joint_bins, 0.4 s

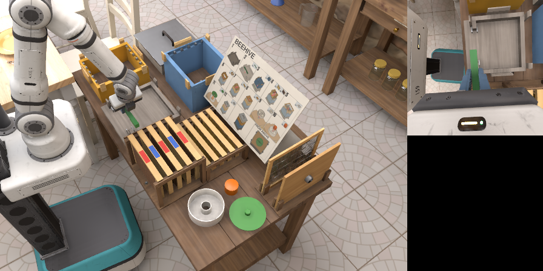R joints 9 13 143 36 37 41, 355 33 215, -6 36 -93, 99 16 0, 15. Torso joints 520. Base. Camera 225 -966 1288, 26 56 -79, 91 -42 0

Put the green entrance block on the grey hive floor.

68 129 135 166 106 151 15 128 128 128 128
